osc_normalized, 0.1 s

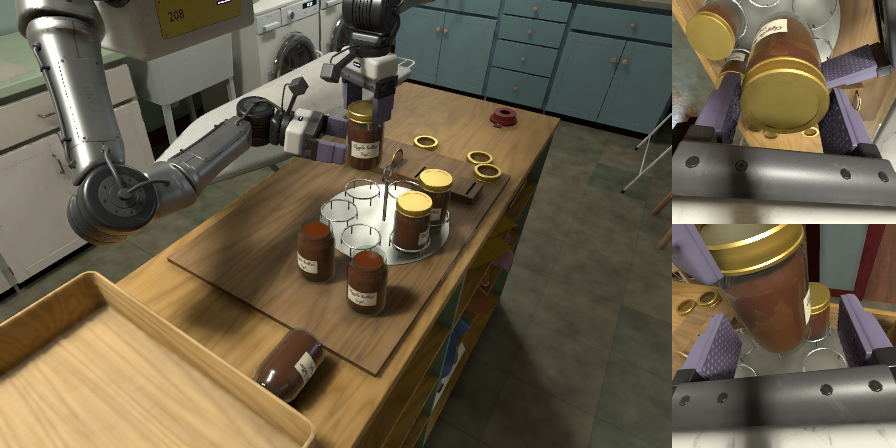R 410 10 231, 90 40 -15, 41 -91 0, 87. L 443 39 297, 0 1 -100, -95 31 0, 69. Base. Camera 837 -653 658, -43 65 -62, 83 56 0

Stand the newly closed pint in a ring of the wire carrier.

[-0.017, -0.123, -0.003, 0.001, 0.005, -0.090, -0.85, 0.022, 0.107, -0.002, 0.000, 0.000, 0.083, -0.20, 0.000, 0.000, 0.000]
